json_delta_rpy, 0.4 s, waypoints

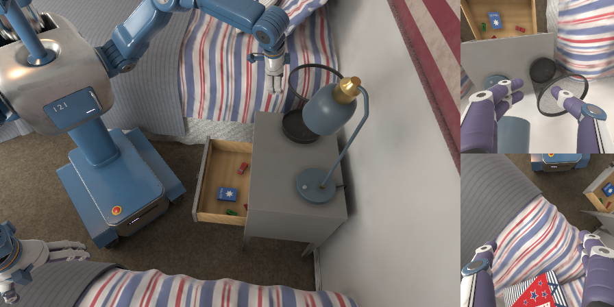R 662 -225 619, 0 0 -100, 0 100 0, 126, tips 0 -75 146, 12 74 147, -12 74 147. L 553 557 648, -1 34 -94, -58 77 29, 44, tips 0 31 146, 12 -30 147, -12 -30 147. Camera 990 -12 1256, -43 37 -83, 63 78 2

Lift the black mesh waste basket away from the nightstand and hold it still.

{"right": {"position": {"x": -0.1, "y": 0.0, "z": 0.0}}, "left": {"position": {"x": -2.6, "y": 56.1, "z": -28.0}, "rotation": {"roll": 1.6, "pitch": 7.0, "yaw": -26.9}, "thumb": {"thumb_x": 0.0, "thumb_y": 0.0, "thumb_z": 0.1}, "index": {"index_x": 0.0, "index_y": -0.4, "index_z": 0.1}, "middle": {"middle_x": 0.0, "middle_y": -0.4, "middle_z": 0.1}}}
